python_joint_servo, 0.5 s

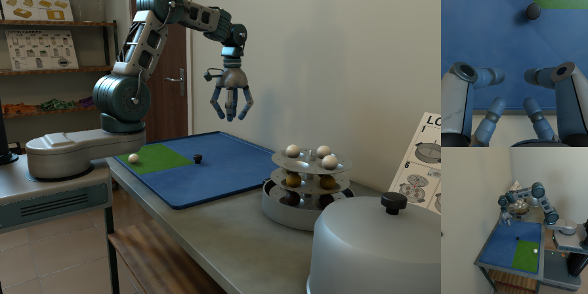R joints 0 -11 22 90 0 68 -34, 630 77 990, 0 0 -100, 71 71 0, 44, tips 0 -32 157, 32 0 157, 0 32 157, -32 0 157. Torso joints 582. Base. Camera -79 -905 1243, 54 79 -29, 83 -56 1
arm.servo_j([0.000, -0.186, 0.384, 1.564, -0.002, 1.193, -0.596])
arm.gripper.move(0.044)
arm.move_thumb(0.000, -0.032, 0.157)
arm.move_index(0.032, 0.000, 0.157)
arm.move_middle(0.000, 0.032, 0.157)
arm.move_ring(-0.032, 0.000, 0.157)
torso.move(0.582)
base.move(0.000, 0.000, 0.000)

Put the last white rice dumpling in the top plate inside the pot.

arm.servo_j([-0.137, -0.519, 0.113, 2.115, -0.014, 0.910, -0.118])
arm.move_ring(-0.032, 0.000, 0.158)
